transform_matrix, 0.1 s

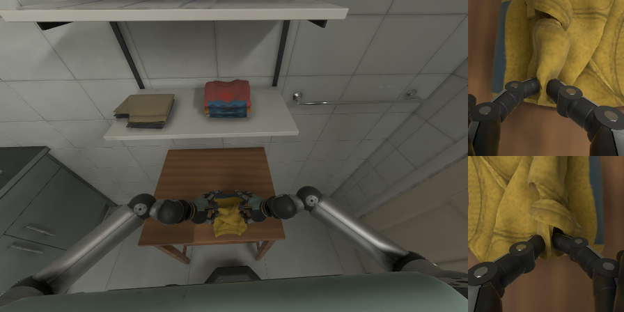R 396 -52 844, 29 52 -80, 94 2 35, 3, tips 0 -9 144, 23 84 143, 0 11 147, -23 78 145. L 401 59 848, 31 -52 -79, -93 -1 -36, 2, tips 0 9 144, 23 -77 145, 0 -11 148, -23 -77 145. Base. Head -3 49. Camera 131 -4 1507, 66 -3 -75, -5 -100 0
right matrix: -0.195 0.936 0.294 0.396 0.855 0.016 0.519 -0.052 0.481 0.353 -0.803 0.844; gripper: 0.003; thumb: 0.000 -0.009 0.144; index: 0.023 0.084 0.143; middle: 0.000 0.011 0.147; ring: -0.023 0.078 0.145
left matrix: -0.176 -0.935 0.309 0.401 -0.852 -0.013 -0.523 0.059 0.493 -0.355 -0.794 0.848; gripper: 0.002; thumb: 0.000 0.009 0.144; index: 0.023 -0.077 0.145; middle: 0.000 -0.011 0.148; ring: -0.023 -0.077 0.145
base: 0.000 0.000 0.000
head: -0.052 0.849

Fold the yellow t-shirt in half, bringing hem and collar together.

right matrix: -0.190 0.945 0.268 0.385 0.853 0.023 0.522 -0.053 0.487 0.327 -0.810 0.835; gripper: 0.000; thumb: 0.000 0.020 0.126; index: 0.023 0.089 0.140; middle: 0.000 -0.032 0.116
left matrix: -0.162 -0.944 0.287 0.390 -0.853 -0.012 -0.522 0.058 0.496 -0.330 -0.803 0.839; gripper: 0.000; thumb: 0.000 -0.018 0.127; middle: 0.000 0.033 0.115
